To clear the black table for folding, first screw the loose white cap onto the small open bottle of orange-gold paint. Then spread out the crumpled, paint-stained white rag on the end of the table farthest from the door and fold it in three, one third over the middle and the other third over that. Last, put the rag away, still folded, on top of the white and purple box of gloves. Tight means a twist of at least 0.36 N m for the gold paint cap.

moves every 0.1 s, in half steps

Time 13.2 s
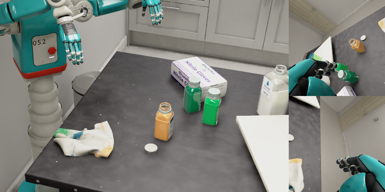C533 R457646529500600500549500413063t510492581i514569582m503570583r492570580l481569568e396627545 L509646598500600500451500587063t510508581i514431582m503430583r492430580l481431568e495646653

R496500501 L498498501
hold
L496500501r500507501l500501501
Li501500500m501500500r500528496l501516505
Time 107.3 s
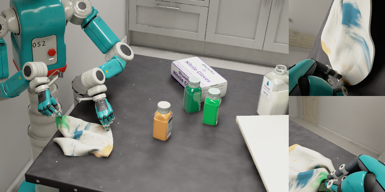C533 R442702532561579493488500401000t510525583i513533583m504529545r493527540l486527536e382705572 L477718542526597505477501597002t510476582i510456584m504472549r494474543l486474539e484687608

Lt500496500
Lt500497500i501510499
Lt500497500i502510498
Lt500496500i502510498
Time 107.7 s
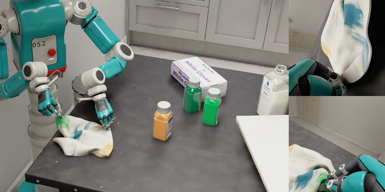C533 R442702532561579493488500401000t510525583i513533583m504529545r493527540l486527536e382705572 L477718542526597505477501597000t510473582i510462584m504472549r494474543l486474539e484687608

Lt500496500i501508498
Lt500494500i501504499
hold
Lt501494499
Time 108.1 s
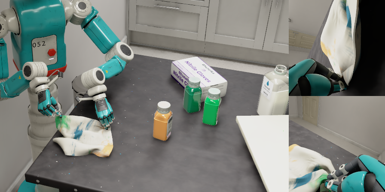C533 R442702532561579493488500401000t510525583i513533583m504529545r493527540l486527536e382705572 L477719543526597506477501597000t509472583i511462584m504471549r494474543l486474539e484687608

Lt502492497i502509497
Lt502489497i502513496m500500498r500500499l500500499
Lr500500498l500500498
hold
Lt502488496m500500498r500500498
Lm500500498l501500498
hold
Lm500500498r500499499l500499499
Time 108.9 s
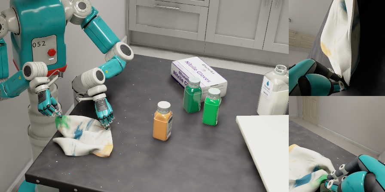C533 R442702532561579493488500401000t510525583i513533583m504529545r493527540l486527536e382705572 L477719543526597506477500597000t509472583i511463583m504471546r494474541l486474536e484687608

L501492498501504498500
L503472490501512496500
L503452482502516494500t502489497i502510497
L501442480502518492500
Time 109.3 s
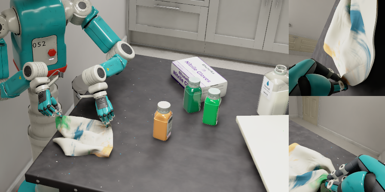C533 R442702532561579493488500401000t510525583i513533583m504529545r493527540l486527536e382705572 L477714540528596505483500599000t509472583i511464583m504471544r494473540l486473536e485685606

L501440480501520490500m500500501
L501442482500520492500
L502456486500514494500
L500478494
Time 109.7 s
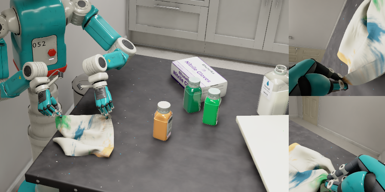C533 R442702532561579493488500401000t510525583i513533583m504529545r493527540l486527536e382705572 L478703536534594501496500600000t509472583i512464584m504470545r494473540l486473536e486680602

L498494499501502498500
hold
hold
R499470496500502500500e512490476 L504472486501508498500
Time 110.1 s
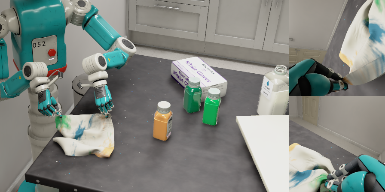C533 R442702532561579493488500401000t510525583i513533583m504529545r493527540l486527536e382705572 L478702536535594501497500600000t509472583i512464584m504470545r494473540l486473536e486679602

R500440492500504500500e521478450 L506442470499516496500
R499426489e531470444 L506426460500520494500
R499424489500502500500e531464444 L507422458500520492500
R499422489500502500500e531456444 L507422458498522493500
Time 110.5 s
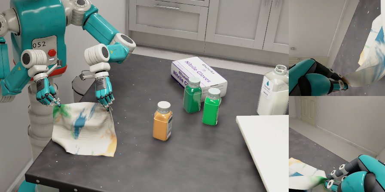C533 R442688530561579491486500401000t510525583i513533583m504529545r493527540l486527536e387699561 L480688528538592496510500599000t509472583i512464584m504470545r494473540l486473536e485671595

R499422489500504500500e532452448 L508422461498524493500
R498422491e526446449 L508422463500528494500
R498424491499500498500e499424432 L509424467499532496500
R498428493e476408426 L508430469499536498500
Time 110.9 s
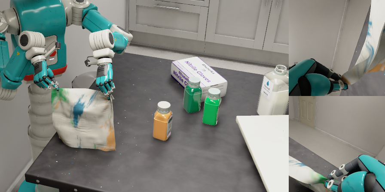C533 R442672528561579490485500401000t510525583i513533583m504529545r493527540l486527536e391686549 L482672519540591488530500595000t509472583i512464584m504470545r494473540l486473536e482660588

R494436492500502500500e474412442 L507438475498536499500
R495460497e485444471 L504460486500524500500
L501484498
R499498504
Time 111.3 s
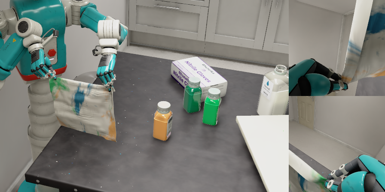C533 R441663526561579490484500401000t510525583i513533583m504529545r493527540l486527536e387674541 L483663515538591481546500589000t509472583i512464584m504470545r494473540l486473536e479652585

hold
hold
hold
L498500508
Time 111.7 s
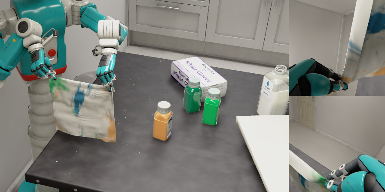C533 R441664526561579490484500401000t510525583i513533583m504529545r493527540l486527536e387674541 L483664515538591481546500589000t509472583i512464584m504470545r494473540l486473536e479652585

R501498504
hold
L498500506
R499500502
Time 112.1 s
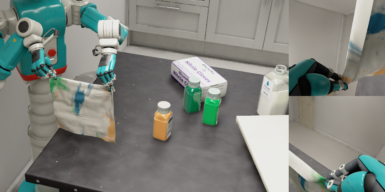C533 R441663526561579490484500401000t510525583i513533583m504529545r493527540l486527536e388674541 L483664515538591481546500589000t509472583i512464584m504470545r494473540l486473536e479652585

hold
hold
hold
hold
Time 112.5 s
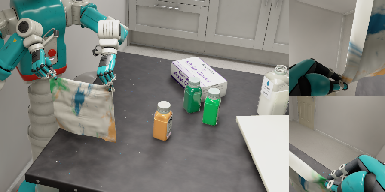C533 R441664526561579490484500401000t510525583i513533583m504529545r493527540l486527536e388674541 L483664515538591481546500589000t509472583i512464584m504470545r494473540l486473536e479652585

hold
hold
hold
hold
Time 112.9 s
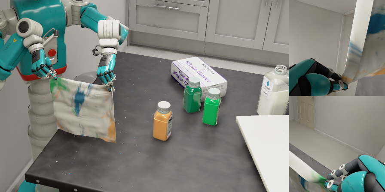C533 R441664526561579490484500401000t510525583i513533583m504529545r493527540l486527536e388674541 L483664515538591481546500589000t509472583i512464584m504470545r494473540l486473536e479652585

hold
R495518495e482506499 L495520497
R495538488e465512501 L494540490
R497552497e467522508 L497552497
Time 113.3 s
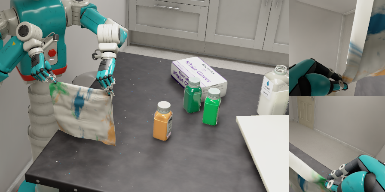C533 R441668525561579490484500401000t510525583i513533583m504529545r493527540l486527536e384676541 L483668514538591481546500589000t509472583i512464584m504470545r494473540l486473536e479654585

R501556513 L503556513
R506558531 L508558531
R510556542 L514556543
R514556549 L515556552
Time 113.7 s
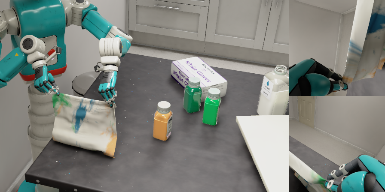C533 R442680530561579490484500401000t510525583i513533583m504529545r493527540l486527536e381683545 L484680518538591481546500589000t509472583i512464584m504470545r494473540l486473536e484664590

R515554552 L517556554
R515554554 L517554554
R514554555 L517552554
R514552555 L516552556
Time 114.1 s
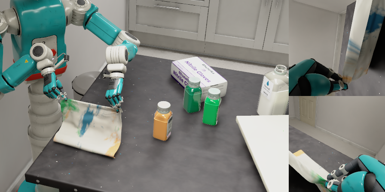C533 R446692540561579490484500401000t510525583i513533583m504529545r493527540l486527536e383690551 L488692529538591481546500589000t509472583i512464584m504470545r494473540l486473536e490673602

R514552555 L516554556
R514552555 L514552555
R514552555 L514550555
R513548553 L515548554
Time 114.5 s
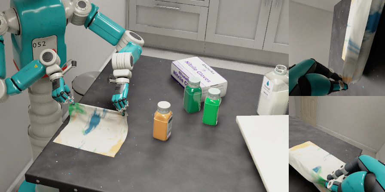C533 R449703552561579490484500401000t510525583i513533583m504529545r493527540l486527536e385696558 L492703540538591481546500589000t509472583i512464584m504471545r494473540l486473536e493678615

R512542551 L514544549
R511536544 L511536544
R508532539 L510532540
R506530539 L508530539
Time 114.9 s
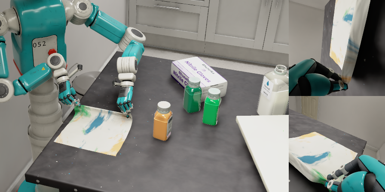C533 R452711561561579490484500401000t510525583i513533583m504529545r493527540l486527536e388700564 L495711550538591481546500589000t509472583i512464584m504471545r494473540l486473536e494679625

R508530539 L510528540
R508530539 L511528538
R507526537e512506516 L509526536
R502516523 L504516524
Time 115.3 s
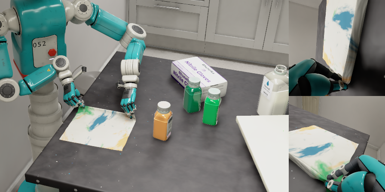C533 R455717569561579490484500401000t510525583i513533583m504529545r493527540l486527536e390703570 L498718558538591481546500589000t509472583i512464584m504471545r494473540l486473536e495679632

hold
hold
R498498499
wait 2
Li500510496
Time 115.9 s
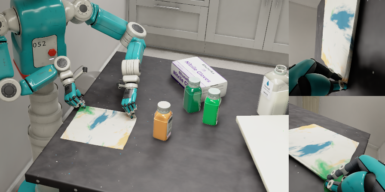C533 R455718570561579490484500401000t510525583i513533583m504529545r493527540l486527536e391703570 L498718559538591481546500589000t509472583i512464584m504471545r494473540l486473536e495678633

R496498499 Lt502488496i501511496
Li501511496
Lt502490497i501511496
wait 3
R498502501t500506498i499495498r500500501 L498502501t503492498i502508497
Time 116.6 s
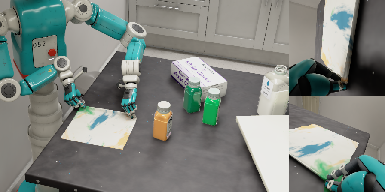C533 R455718570561579490484500401000t510525583i513533583m504529545r493527540l486527536e391703570 L498718559538591481546500589000t508472583i510464584m504470545r494473540l486473536e495678633

R498504501t500498499i498504500m500500501l500500501 L498504501t502502500i500499500m500501502r500500501l500501501
R498504501t500489500i497514501m500500503r500499502l500499503 Lt502513500i500489500m500501503r500501502l500501502
R497502503t500487499i498518500m500500504r500499502 L499504504t502514499i499486499l500501503
R498500506t500486500i499518499r500499502 L500502506t501516499i499484499m500500502r500500503
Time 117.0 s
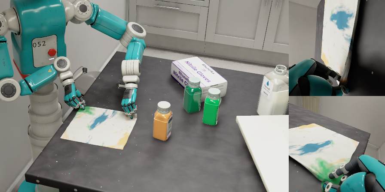C533 R455719570561579490484500401006t510518582i511540584m504528548r493526542l486526538e390703570 L498719559538591480546500589003t509479583i510459583m504471548r494474542l486474538e495678633

R500500506t499489499i499514497 L500502508t502514498i500485499
R500500506t500496500i500511497r500500501 L500502508t502511498i500489499m500500501
R500500508i500503499 L499500510t502508498i500493499
R499500510i500499501 L497500510t501503500i500498500
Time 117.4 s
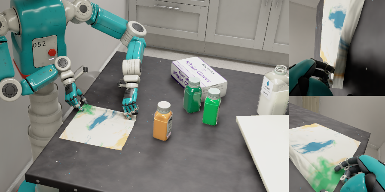C533 R455719572561579490484500401021t511510582i510554581m504529549r493526543l486526539e391703571 L499719561538591481546500589024t510492580i510445581m504471549r494473544l486474539e495678635

R499500510i500497502 L498500508t501492501i501508501m500500499r500500499l501500499
Rt499499500 L498500506t500491501m500500498r500500498
R498498506t499504500i500496500m500500499 L498498506i501509500l501500498
R499494504t499507499i500494499m500500498r500501499l501500499 L498496506t501495500m500500498r500500498
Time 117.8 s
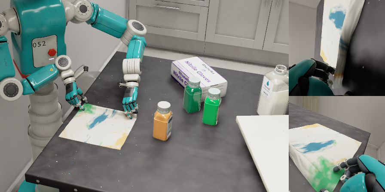C533 R455719573561579490484500401019t511511582i510552583m504529549r493526543l486526539e392703572 L499719562538591481546500589015t510486581i510450582m504471547r494473542l486474538e495677636

R499488502r500500498l501500498 L499488504t500496500i500505500m500500498r500500498
R498478499t500498500i500502500m500500501r500500501l501500500 L498476501t500504501i500497501m500500502r500500501l500500502
R496470501l500500501 L496468501r500501502
R496466501t500495501m500500501r500500501l500500501 L496466501i500496500
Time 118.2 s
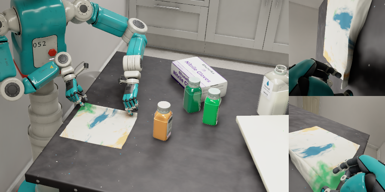C533 R455715573561579490484500401016t510513582i510550582m504528549r493526543l486526539e393703572 L499715562538591481546500589015t510486582i510451583m504472548r494473542l486475539e496675636

R498466501r500500501l500500501 L498466499r500500501
R498478499 L498478501
hold
R498498501
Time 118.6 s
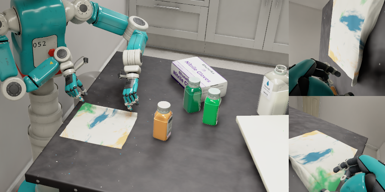C533 R455710573561579490484500401019t510511582i510551582m504529549r493526544l486525540e395702571 L499711562538591481546500589018t510489582i510450582m504471549r494473543l486474539e497673637

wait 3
L496498499
L497498497
L497498497
hold
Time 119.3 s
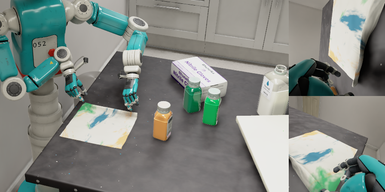C533 R455710573561579490484500401019t510511582i510551582m504529549r493526544l486525540e395702571 L499710562538591481546500589018t510489582i510450582m504471549r494473543l486474539e497674636

hold
R491502473499498498500t500501500 L489500472497492495500
R482504442500498494500t500502500 L482502444497484489500
R476504419500498492500t500501500i500499500 L475504421497478487500
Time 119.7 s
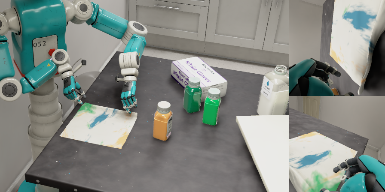C533 R454711568562578490485500401018t510512582i510551582m504529549r493526544l486525540e390702568 L497711556542589482541500591018t510489582i510450582m504471549r494473543l486474539e495678630

R473504412499496489500t500501500 L473504414496476484500t500498499
R472504410499496489500 L471504412494476484500t500499500i500501500e463530404
R473502412499496489500t500501500 L473504412494474484500t500498500i500500501
R475504415498498491500t500507499i500494500r500500499l500500499 L475504413496474484500t500493499i500506499l500500499
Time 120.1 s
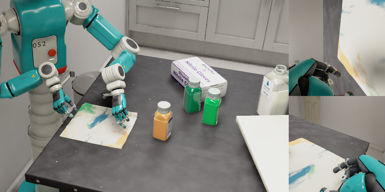C533 R449712549568573492488500401017t510512582i510550582m504529549r493526544l486525540e377698559 L492712537554583488523499597017t510487582i510450583m504471549r494473543l486474539e488685611

R476506419498498491500t500499500i500499500 L476506419495478486500t500501500i500501500l499500500
R480514441498498493500t500499500 L479514445497486489500t500502500l499500500
R488522468 L487522472498492493500l500500501
R497530489r500500501l500500501e496498499 L496528491l501500500
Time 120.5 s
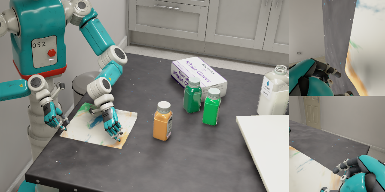C533 R445715536571569492489500401016t510513582i510549582m504528549r493526543l486525539e369694556 L489715525561579493512500599016t510487582i510451583m504471549r494473543l485474539e478686598

R501530498t500499500 L499528498
R498518493 L496518491
R491506487 L491506479
R489500480 L488502474
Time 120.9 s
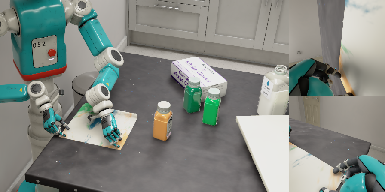C533 R444719534571569492489500401017t511512582i510549582m504528549r493526544l486525540e368694556 L488719522562579493511500599017t509488582i510452582m504471549r494473543l486474539e474686595

R489500479 L487502472t501499500i500498500
R491500479 L487500472
R492498481t498501500 L488498474i500497501
R495490488i499501501 L493490486
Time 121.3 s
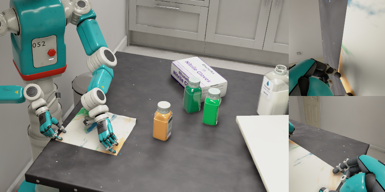C533 R442719529571570492489500401017t511512582i510549582m504528549r493526544l486525540e367692555 L485719515561579493511500599017t509488582i509451582m504471549r494473543l486474539e469683588

R497478497 L497478497i501498501
R498462501 L499462502
R498454501 L498454501i500501500
R498468499t501500500 L498468501
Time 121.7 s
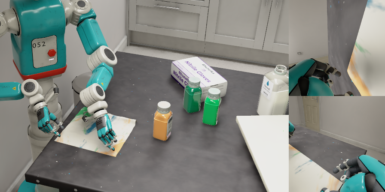C533 R442712528571570492489500401016t509513582i510550583m504528549r493526544l486525540e366690553 L485713514561579493511500599017t510488582i510449583m504471549r494473543l486474539e470681588

L499486502
hold
R501498502 L499498504
hold
hold
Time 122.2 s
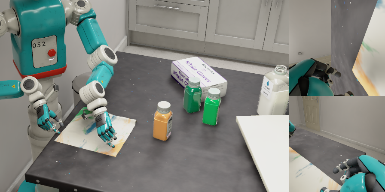C533 R442711528571570492489500401016t510513582i510550583m504528549r493526544l486525540e366690553 L485711514561579493511500599017t510487582i510450583m504471549r494473543l486474539e470680587

R501498504 L500498506
hold
L500498506
R501498502 L500498506
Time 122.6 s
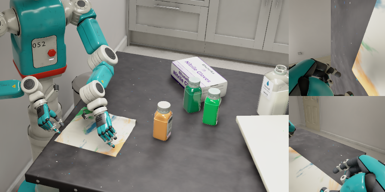C533 R442711528571570492489500401016t510513582i510550583m504528549r493526544l486525540e366690553 L485711514561579493511500599017t510487582i510450583m504471549r494473543l486474539e470680588

hold
hold
R501520502t500499500e504502499 L501518504t500501500
R504540501 L501536504
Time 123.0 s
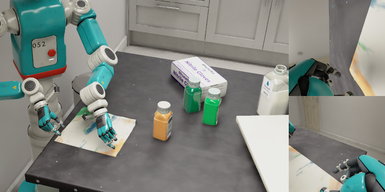C533 R442714528571570492489500401017t510512582i510550583m504528549r493526544l486525540e366690553 L485714514561579493511500599017t510488582i510450583m504471549r494473543l486474539e470681588

R504540501 L501538504
R501530502t500499500i500500499 L501528504
R501518504 L499516504
hold
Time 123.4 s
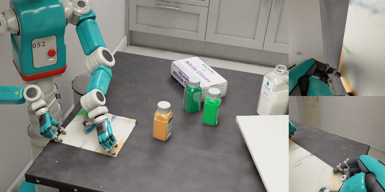C533 R443719528572569492489500401017t511512582i510550582m504528549r493526544l486525540e367692555 L485719514561579493511500599017t509488582i509450583m504471549r494473543l486474539e468682587

hold
Rt499505500i500496500 Lt501495500i501507499
Li501507500
hold
Rt499505500i500496500 Lt501496500i501505500
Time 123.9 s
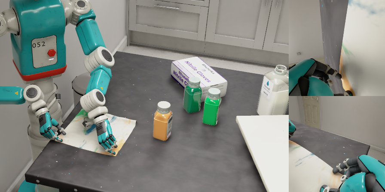C533 R443719528572569492489500401013t511516582i510549583m504528549r493526544l486525540e367692555 L485719514561579493511500599012t509485582i509454583m504471549r494473543l486474539e468682587

Rt498504500 Lt501496500i501507500
Rt498504500i499496500 Lt500496500i501507499
Rt498504500i499496500 Lt500496500i501508499
Rt498505500i499495500 Lt500496500i501508499
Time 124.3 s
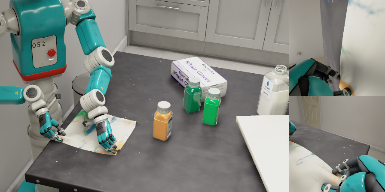C533 R443719528572569491489499401009t511519582i510547583m504528549r493526544l486525540e367692555 L485719514561579493512500599006t510481582i510459583m504471549r494473543l486474539e468682587

Rt499505500 Lt500496500
Rt499506500i500499500 Lt500496500i501507500
Rt499506499 Lt500495500i501507499
Rt499507499 Lt500495500i501507499
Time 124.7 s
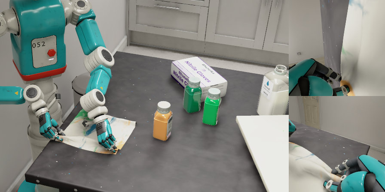C533 R443719528572569491489499401002t512525583i511546583m504528549r493526544l486525540e367692555 L485719514561579492512500599000t510476582i510463584m504471549r494473543l486474539e468682587

Rt498507499 Lt500495500i501507498
Lt500494500i501507498
Rt499504500 Lt501493499i501503499
Lt501492498
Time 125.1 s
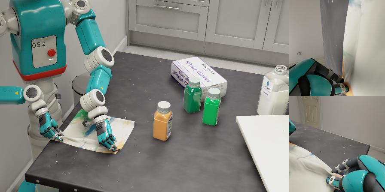C533 R443719528572569491489499401000t511531582i511546583m504528549r493526544l486525540e367692555 L485719514561579493512500599000t509475583i511465583m504471549r494473543l486474539e468682587

Rt499503500 Li501506498
Rt499505498i500494498r500500499l500500499 Lt502488497i502511496m500500499r500500499l500500499
Rt499508497i500492498m500500498r500500498l501500498 Lm500500498r500500498
Ri500492498 Ll500500498
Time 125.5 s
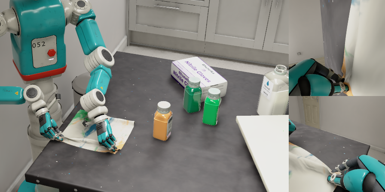C533 R443719528571569491489499401000t511533582i511544582m504529548r493526543l486525539e367692555 L485718514562578492512500599000t509474583i513466583m504471548r494473542l486474539e468682587

Rm500500498r500500498 Lm500500498r500500498
Rm500500498r500500498l500500498 L500506506m500500498
Rm500500498 Lm500500498l500500499
Rm500500498 L500506508499500502500m500500498r499499499
R502494507489500503500m500500498r500501499l500501499 L501500511488498505500l500499499
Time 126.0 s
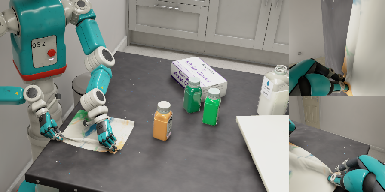C533 R443719528571570491489499401000t511533582i511543582m504529546r493526540l486526536e367692555 L485718514561579491511502599000t510474583i514466583m504471545r494473540l486474537e468682587

R503486511478500507500 L500494515477498509500
R505480514469500508500t500505498i501495499 L502486517471500509500
R505480514466500510500 L502480517469500508500
R505480514468500510500 L500480516468500510500t501489497i498509497
